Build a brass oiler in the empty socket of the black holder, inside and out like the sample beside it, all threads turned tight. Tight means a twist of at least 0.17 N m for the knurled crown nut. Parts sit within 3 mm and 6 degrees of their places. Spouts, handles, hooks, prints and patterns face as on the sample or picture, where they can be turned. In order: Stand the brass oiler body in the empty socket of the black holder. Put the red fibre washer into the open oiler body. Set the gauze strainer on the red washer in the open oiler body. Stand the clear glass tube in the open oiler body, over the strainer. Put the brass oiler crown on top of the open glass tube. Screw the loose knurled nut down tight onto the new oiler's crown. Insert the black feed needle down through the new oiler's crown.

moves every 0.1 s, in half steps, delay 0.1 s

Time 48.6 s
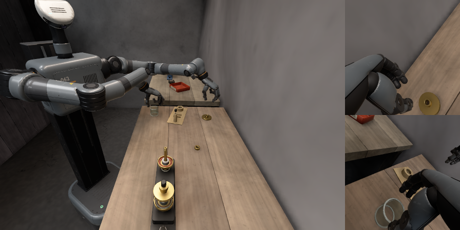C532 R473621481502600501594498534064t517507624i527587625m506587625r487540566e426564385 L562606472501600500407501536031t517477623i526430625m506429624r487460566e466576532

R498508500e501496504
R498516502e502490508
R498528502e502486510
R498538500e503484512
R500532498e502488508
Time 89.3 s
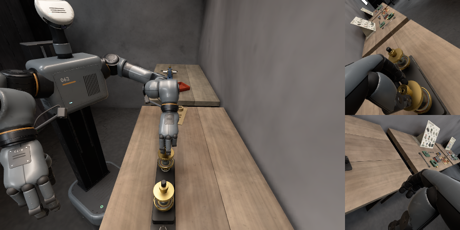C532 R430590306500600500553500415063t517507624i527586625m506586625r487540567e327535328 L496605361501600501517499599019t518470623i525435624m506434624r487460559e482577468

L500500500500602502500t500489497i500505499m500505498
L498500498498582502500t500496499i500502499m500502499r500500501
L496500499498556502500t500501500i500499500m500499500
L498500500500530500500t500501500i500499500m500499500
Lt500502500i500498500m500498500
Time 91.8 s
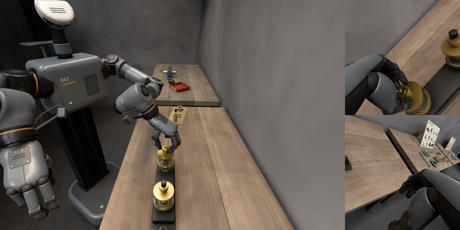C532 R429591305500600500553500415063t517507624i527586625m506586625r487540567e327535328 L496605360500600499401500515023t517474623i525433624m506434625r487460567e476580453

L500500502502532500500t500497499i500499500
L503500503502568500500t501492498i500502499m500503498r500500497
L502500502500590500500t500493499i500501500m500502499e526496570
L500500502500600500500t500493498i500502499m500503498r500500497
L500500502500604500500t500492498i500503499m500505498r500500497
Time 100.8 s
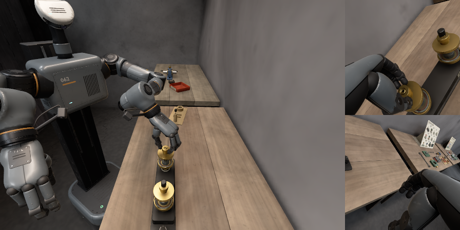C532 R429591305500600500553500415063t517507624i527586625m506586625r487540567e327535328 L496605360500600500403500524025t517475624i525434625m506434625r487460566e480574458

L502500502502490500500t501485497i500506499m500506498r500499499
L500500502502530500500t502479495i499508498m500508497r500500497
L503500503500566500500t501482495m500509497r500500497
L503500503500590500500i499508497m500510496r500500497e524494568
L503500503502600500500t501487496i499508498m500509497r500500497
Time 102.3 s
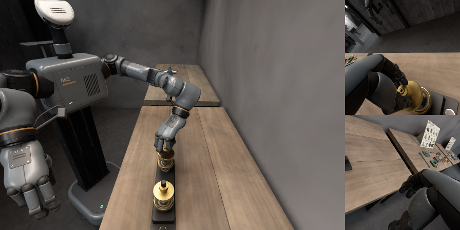C532 R430591305500600500553500415063t517507624i527586625m506586625r487540567e327535328 L496605360500600500570500571022t517472624i525435625m506434625r487458558e480568455

Lt500501500i500498500m500498500
Lt500502500i500497500m500497500
L500500500t500503500i500496500m500496500
Lt500503500m500498500
Lm500499500
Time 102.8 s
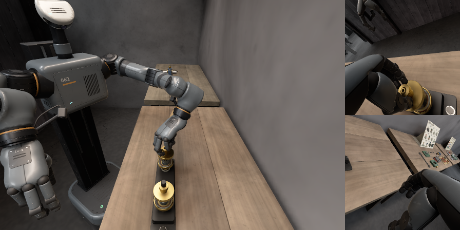C532 R430591305500600500553500415063t517507624i527586625m506586625r487540567e327535328 L496605360500600500573500568030t517476624i526430624m506429625r487458558e479567454

L498500500500496500500r500501502
L500500502500480500500r500501505
L502500502500460500500r500501505
L502498502500432500500r500500504
L500500502500408500500r500500503e520510579
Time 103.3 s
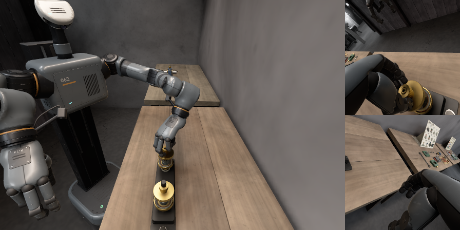C532 R430591305500600500553500415063t517507624i527586625m506586625r487540567e327535328 L496605360501600500549499587031t517477624i526430624m506429625r487460563e482570463

L498500502498400500500r500500503
L496498501498402500500
L498500498498400500500
L499500496498398500500r500500501
L500500498498396500500
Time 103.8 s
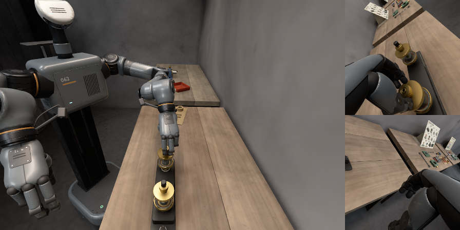C532 R430591306500600500553500415063t517507624i527586625m506586625r487540567e327535328 L496605361500600500459500591031t517477624i526430624m506429625r487460566e484571473

L500500500500396500500
L500500500500396502500e485500436
L500500500500398500500t500498500i500502500m500503500
L500498500502416500500t500495500i500504500m500505500
L500498500502442500500i500504500m500505500
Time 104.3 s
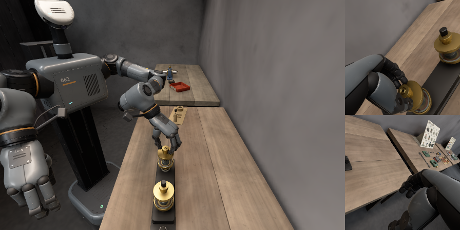C532 R429591305500600500553500415063t517507624i527586625m506586625r487540567e327535328 L496605360500600500403500524027t517475624i525431625m506432625r487460567e480572457

L500500502502486500500t500498500i500501500m500501500
L500500502502528500500t500494499i500501500m500502499r500500499
L502500502500564500500t501487496i500504498m500505497r500500497e520496553
L503500503500590500500t501483495i499507498m500508497
L503500503500602500500r500500497
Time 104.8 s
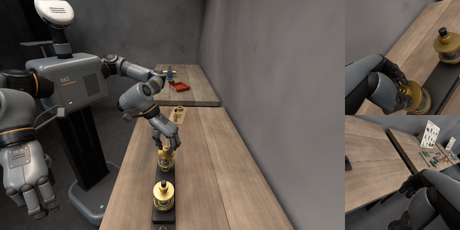C532 R430590306500600500553500415063t517507624i527586625m506586625r487540567e327535328 L496605361500600501421500561020t518470623i525434624m506434624r487460564e482572464

L500500502500604500500t500485496i499508499m500510497r500500497e516490560
L500500498500604500500r500500497
L500500498500604500500r500500497
L502500500500602500500t500486496i500505498m500508497r500500497
L504500501500600500500t500490497i500503499m500505498
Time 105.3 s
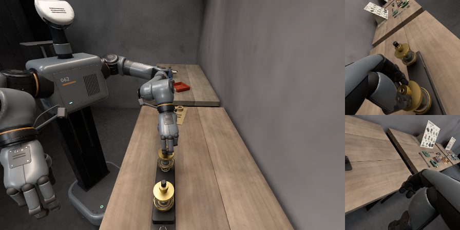C532 R429590306500600500553500415063t517507624i527586625m506586625r487540567e327535328 L496605361501600501496499600019t517471623i525436624m506434624r487460560e485569473

L502500500500602502500t500492498i500502500m500504499r500499497
L500500498500604502500t500493499i500502500m500504499r500499498
L498500498498586502500t500497499i500501499m500502499r500499500
L496500499498562502500t500500499m500500499r500501502
L498500498500520500500t500501500i500499500m500499500
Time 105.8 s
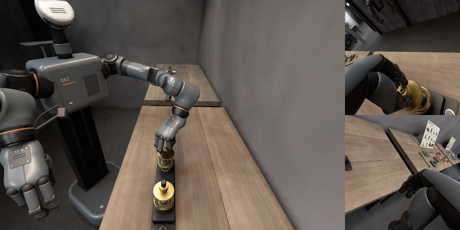C532 R430591305500600500553500415063t517507624i527586625m506586625r487540567e327535328 L496605360500600499571500571022t518472623i525435624m506433624r487459559e481567456

L498500500500476500500t500501500i500498500m500498500
L501500504500438500500t500502500i500497500m500498500
L502500502500412500500t500502500i500497500m500497500e521504575
L500498500500402500500t500502500m500498500
L496500501498402502500t500502500r500500501
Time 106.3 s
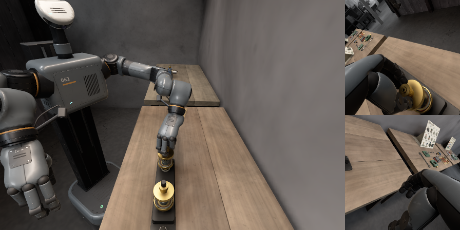C532 R430590306500600500553500415063t517507624i527586625m506586625r487540567e327535328 L497605361501600501518499598028t518475623i526431624m506430624r487460559e484568470

L496500499498400500500r500500504
L500500498498398500500t499501500i500499500r500500505
L500500498498396500500r500500505
L500500500498396500500
L500498500500396500500r500500502
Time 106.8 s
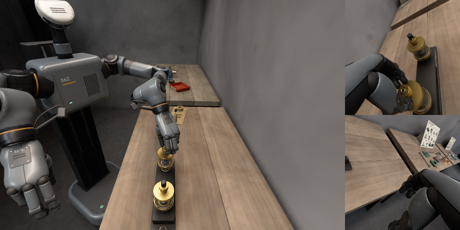C532 R430590306500600500553500415063t517507624i527586625m506586625r487540567e327535328 L496606361500600500430500572030t517476623i526430624m506430624r487460565e484569469

L500498498500396500500t500499500m500501500r500500502
L500500498500412500500t500496500i500503500m500505500e478498429
L500500500502436500500
L500500502502476500500t500496500i500503500
L500500502502520500500t501500500i500499500m500501500
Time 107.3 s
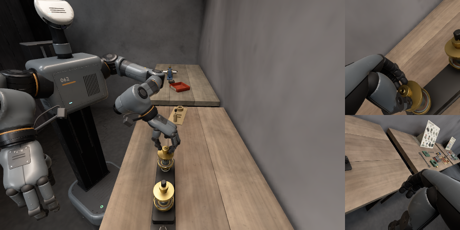C532 R429591305500600500553500415063t517507624i527586625m506586625r487540567e327535328 L496605360500600500401500515024t517474623i525433624m506434625r487460567e480570455

L502500502502558500500t501493499i500501500m500503499r500500498
L503500503500586500500t501487497i500505499m500506498r500500497e524494568
L503500503500600500500t501483495i499507498m500508497
L500500500500604500500r500500497
L500500498500604500500t500485495i499508498m500510496r500500497
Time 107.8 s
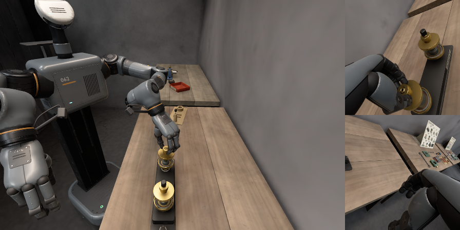C532 R430590306500600500553500415063t517507624i527586625m506586625r487540567e327535328 L496606361501600501447500585019t518470623i525434624m506435624r487460563e484569470

L500500500500604500500r500500497
L502500500500602502500r500500497
L502500500500600502500m500509497r500500497
L500500498498602500500
L500498498498604500500i500506499r500499498
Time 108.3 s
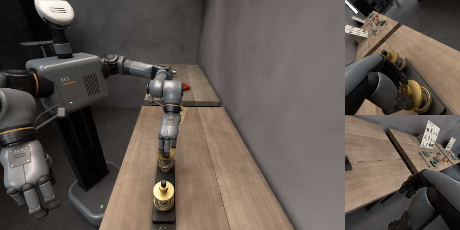C532 R430590306500600500553500415063t517507624i527586625m506586625r487540567e327535328 L496606361501600500538500592019t518471623i525435624m506436624r487460559e484567469

L498500498500590502500t500493498i500503499m500504498r500500499
L498500498500568502500t500501500i500500499m500500499r500500501
L498498498500540502500i500499500m500499500
L498498500t500501500i500498500m500498500
L498498502500504500500t500501500i500498500m500498500
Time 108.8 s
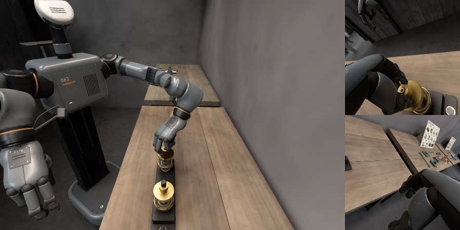C532 R430591305500600500553500415063t517507624i527586625m506586625r487540567e327535328 L496605360500600500573500568023t518473623i525433624m506434624r487459560e480565454

Lt500502500i500498500m500498500
Li500499500
L500500498
Li500501500
L500500500500488500500
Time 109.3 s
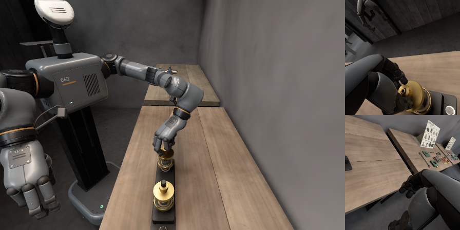C532 R430591305500600500553500415063t517507624i527586625m506586625r487540567e327535328 L496605360500600500574500568027t518475623i525432624m506432624r487459560e480565454

L500500500500468500500
L500500502500442500500t499499499e521508563
L500500502500418500500
L500500502500406500500
L498500500498404500500t500499500
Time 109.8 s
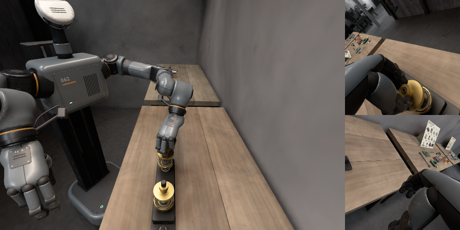C532 R430590306500600500553500415063t517507624i527586625m506586625r487540567e327535328 L496606361501600501523499597026t517475622i525433624m506432624r487459560e484567469

L498500500498404500500
L498500500498400500500
L500500498498398500500
L500500498498398500500t500501500i500499500m500498500r500500502e494502466
L500500498500398500500
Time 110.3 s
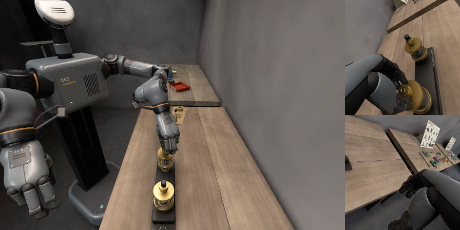C532 R430590306500600500553500415063t517507624i527586625m506586625r487540567e327535328 L496606361500600500436500576026t517475623i525433624m506432624r487460560e485567471

L502500500500398500500
L502500500500410500500t500497501i500502501m500504501r500500506
L500498500502434500500t500497501m500504501e481498443
Li500503501
L500500502502510500500t500499500i500499500m500500499r500500501
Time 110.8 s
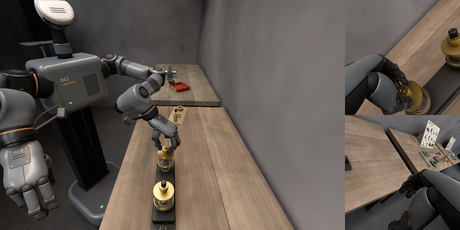C532 R429591305500600500553500415063t517507624i527586625m506586625r487540567e327535328 L496605360500600500402500521023t517474624i525434625m506434625r487460567e481567457

L500502502500548500500t501493498i500502499m500502498r500500498
L502500502500580500500t501492498m500503498r500500497
L503500503502596500500t500494498r500500497e520492567
L500500502502600500500t500493498i500503499m500504499r500500497
L500500500500602500500t500491498i500504499m500505499r500500497
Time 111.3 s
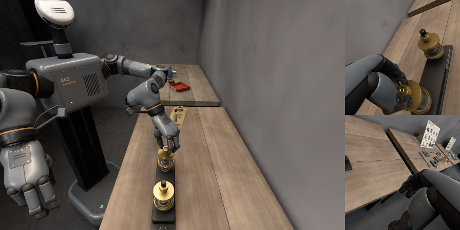C532 R430590306500600500553500415063t517507624i527586625m506586625r487540567e327535328 L496606361501600501447499585021t518471623i525434624m506434624r487460563e485567471

L502500500500602502500t500490497i500505499m500505498r500500497
L502500500500600502500t500488497m500506498r500500497
L502500500498598500500t500486496i500506498m500507497r500500497
L502498500498598500500
L500498498500600502500t500485496i499508498m500508498r500499498
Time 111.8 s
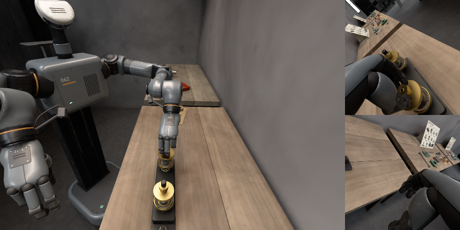C532 R430590306500600500553500415063t517507624i527586625m506586625r487540567e327535328 L496606361501600500535499594019t517471623i525435624m506435624r487460559e485566470

L498498498500592502500t500492498i500504499m500505499r500500499
L498498498498572502500t500499500i500501500m500501500r500500501
L498498498500538502500t501501500i500499500m500499500
L498498500500494500500t500501500i500498500m500498500
L500500502500454500500t500501500i500497500m500497500e517502549
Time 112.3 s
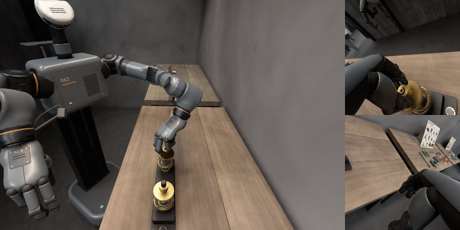C532 R429591305500600500553500415063t517507624i527586625m506586625r487540567e327535328 L496605360500600500567500574023t517473623i525434624m506433624r487459559e481565457

L500500502500422500500
L500500502500406500500t500501500
L498500500498404500500
L496500499498404500500t500500499e504516536
L498500498498402500500
